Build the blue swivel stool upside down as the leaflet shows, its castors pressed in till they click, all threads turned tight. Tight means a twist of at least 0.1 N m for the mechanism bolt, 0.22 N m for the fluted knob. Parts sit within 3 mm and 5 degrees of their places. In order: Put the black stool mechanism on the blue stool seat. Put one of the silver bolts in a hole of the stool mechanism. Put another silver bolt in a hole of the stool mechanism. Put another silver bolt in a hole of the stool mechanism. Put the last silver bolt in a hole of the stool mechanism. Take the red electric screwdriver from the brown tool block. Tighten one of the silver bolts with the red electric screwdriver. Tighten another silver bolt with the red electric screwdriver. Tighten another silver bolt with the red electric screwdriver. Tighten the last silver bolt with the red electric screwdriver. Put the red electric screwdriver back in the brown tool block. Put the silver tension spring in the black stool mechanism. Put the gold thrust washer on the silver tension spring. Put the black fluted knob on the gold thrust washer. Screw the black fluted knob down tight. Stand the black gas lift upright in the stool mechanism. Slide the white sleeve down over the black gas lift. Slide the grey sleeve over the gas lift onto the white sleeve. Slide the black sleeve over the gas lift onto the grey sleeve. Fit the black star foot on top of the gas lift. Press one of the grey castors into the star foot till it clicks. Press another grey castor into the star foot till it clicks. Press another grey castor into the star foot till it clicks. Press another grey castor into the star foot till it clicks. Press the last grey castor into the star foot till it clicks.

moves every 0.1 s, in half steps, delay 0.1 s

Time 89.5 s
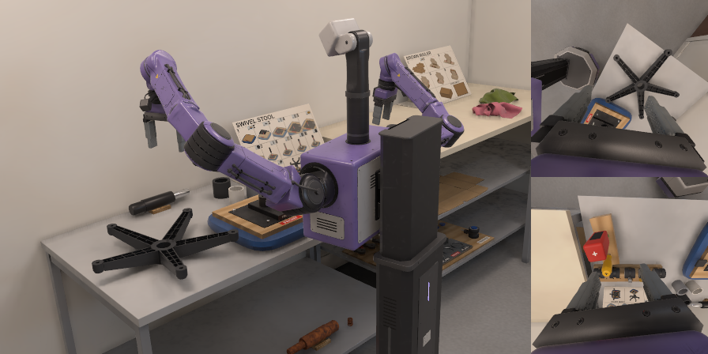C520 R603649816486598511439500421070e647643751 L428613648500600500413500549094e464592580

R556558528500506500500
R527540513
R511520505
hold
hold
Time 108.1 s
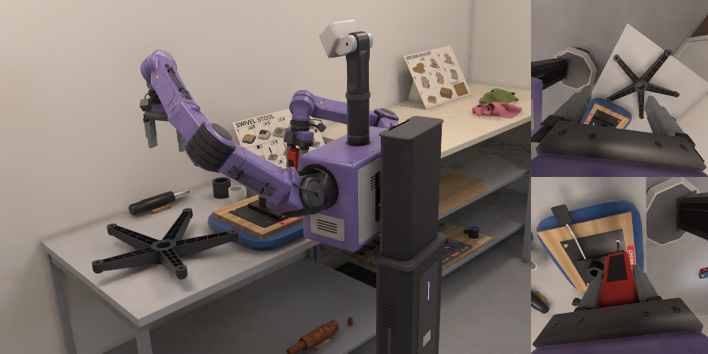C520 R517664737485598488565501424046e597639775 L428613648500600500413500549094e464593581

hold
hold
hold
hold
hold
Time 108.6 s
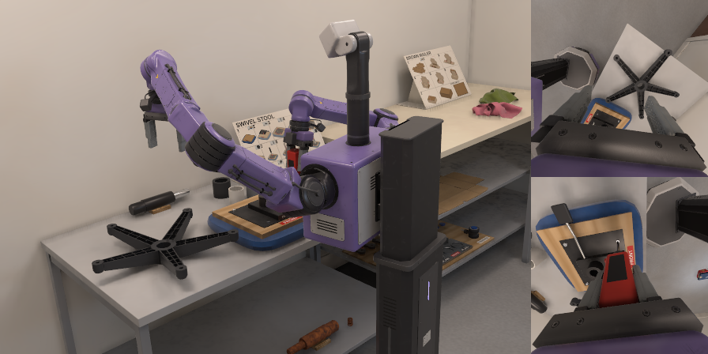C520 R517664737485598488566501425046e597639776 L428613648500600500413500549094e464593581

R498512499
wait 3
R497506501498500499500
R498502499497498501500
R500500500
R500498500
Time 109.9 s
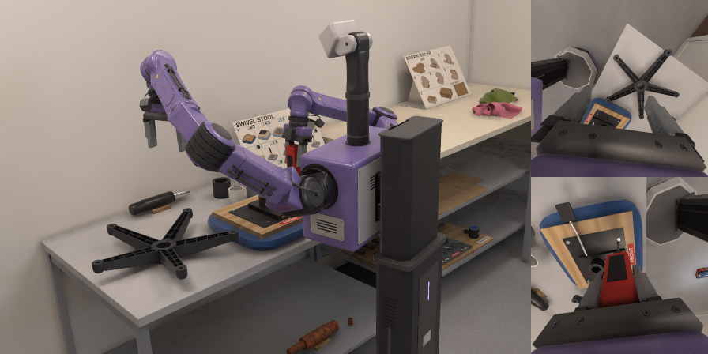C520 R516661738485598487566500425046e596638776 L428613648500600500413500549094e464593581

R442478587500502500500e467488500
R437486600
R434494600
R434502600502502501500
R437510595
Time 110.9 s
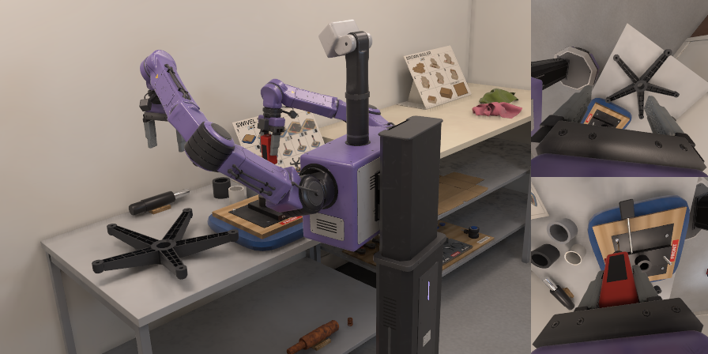C520 R494660771485598487565500424046e582633775 L428613648500600500413500549094e464593581

hold
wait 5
R501500498499500502500
R501502498
R503506499
R502508501
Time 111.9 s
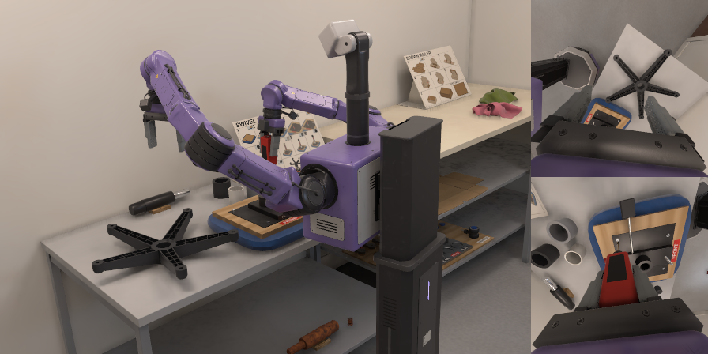C520 R494661771485598487565500424046e582634775 L428613648500600500413500549094e464593581

R500512500
R500512500
R501512498
R501516498
hold
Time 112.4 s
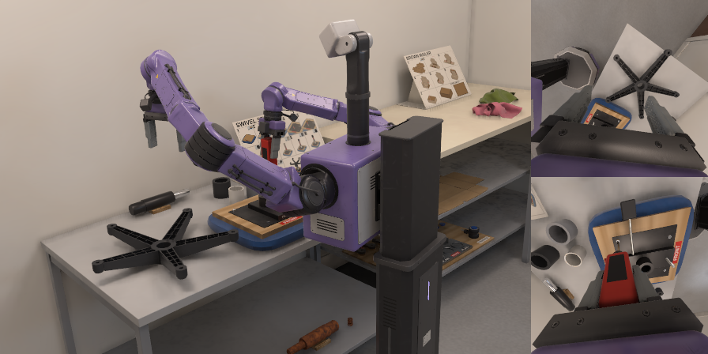C520 R495663771485598488565501424046e583635775 L428613648500600500413500549094e464593581

R498516499
hold
hold
hold
hold
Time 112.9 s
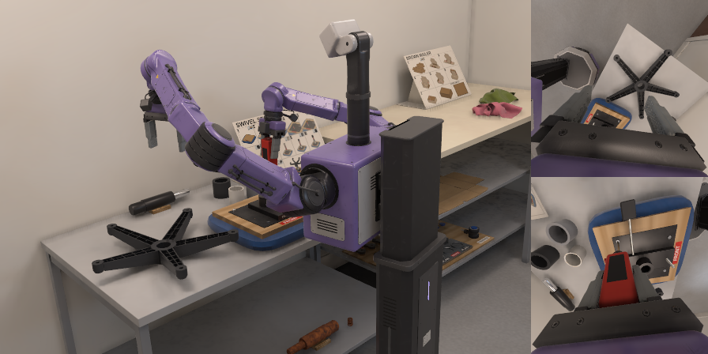C520 R495663771485598488565501424046e583635775 L428613648500600500413500549094e464593581

hold
R498516499
hold
hold
hold
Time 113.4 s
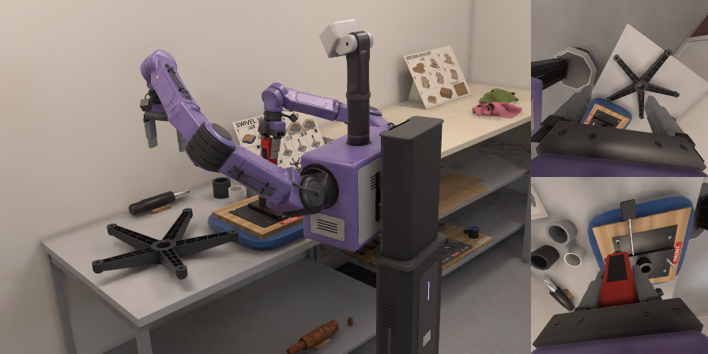C520 R495663771485598488565501424046e583635775 L428613648500600500413500549094e464593581

hold
hold
R498514499
hold
hold
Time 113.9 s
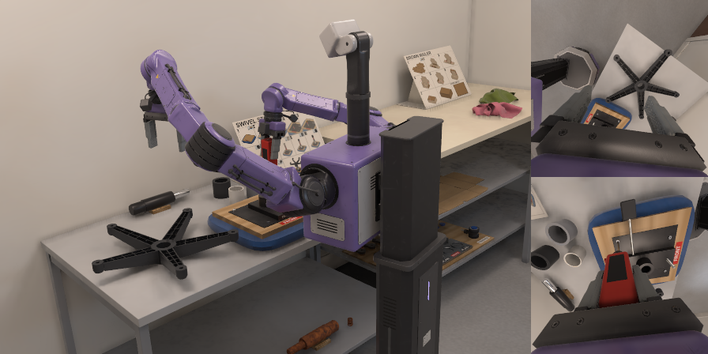C520 R495664771485598488565501424046e583635775 L428613648500600500413500549094e464593581

R498514499
hold
hold
hold
hold
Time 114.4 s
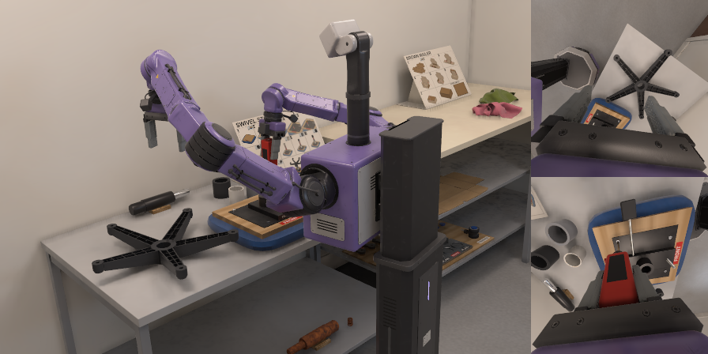C520 R495664771484598488565501424046e583636775 L428613648500600500413500549094e464593581

R498514499
hold
hold
hold
hold
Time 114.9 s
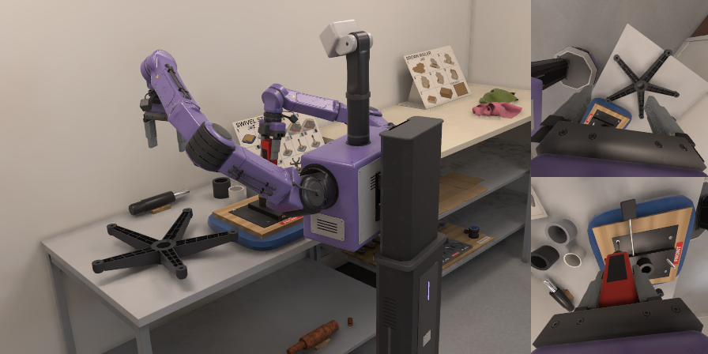C520 R495664771484598488565501424046e583636775 L428613648500600500413500549094e464593581

hold
hold
hold
R498512499
hold
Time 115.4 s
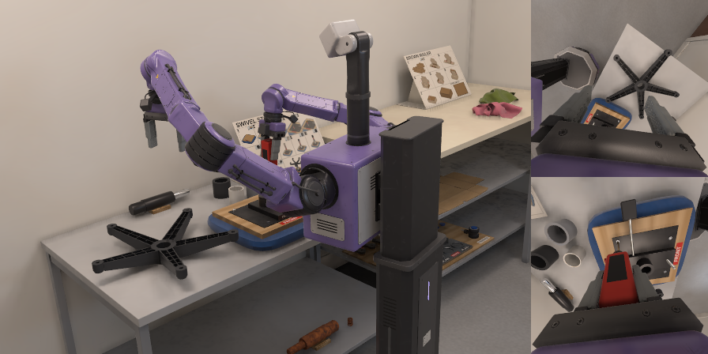C520 R495664771485598488565501424046e583636775 L428613648500600500413500549094e464593581

hold
hold
hold
hold
R500510500
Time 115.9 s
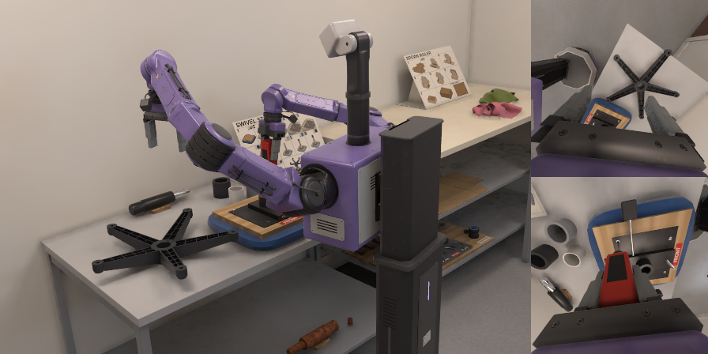C520 R495664771485598488566501425046e583636775 L428613648500600500413500549094e464593581

R500506500497502501500
R498504499496500500500
R498500499
hold
R498496499497500501500
R499478497
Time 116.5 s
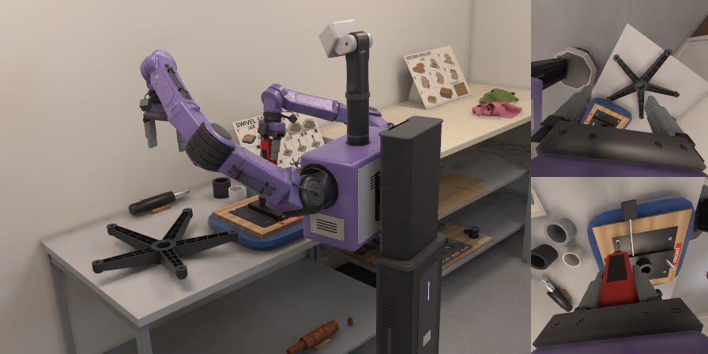C520 R494664771485598487566500425046e583636775 L428613648500600500413500549094e464593581

R494456494
R476430478
R453424458
R428436435
R410454421500502500500
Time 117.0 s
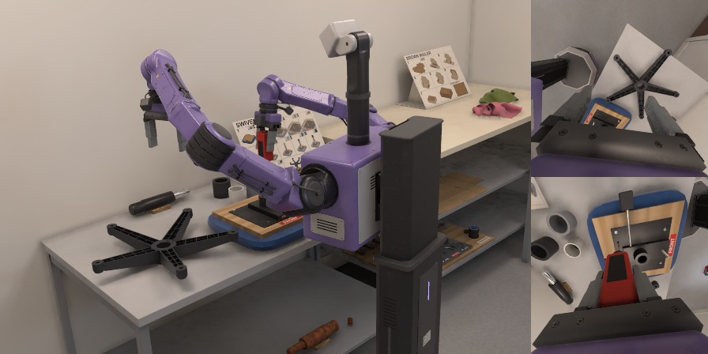C520 R490654767485598486566500425046e578631774 L428613648500600500413500549094e464593581

R398476414
R396494410
R399520412501502503500
R407540419e412526451
R430554439
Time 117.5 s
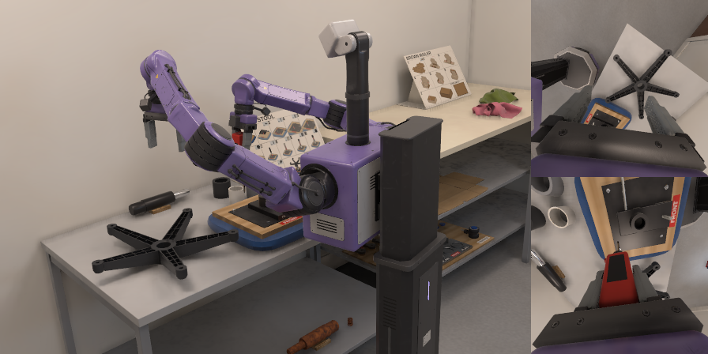C520 R469652749485598487565500424046e557626765 L428613648500600500413500549094e464593581

R455554462
R480540483
R494520494500502500500
R501504498
hold
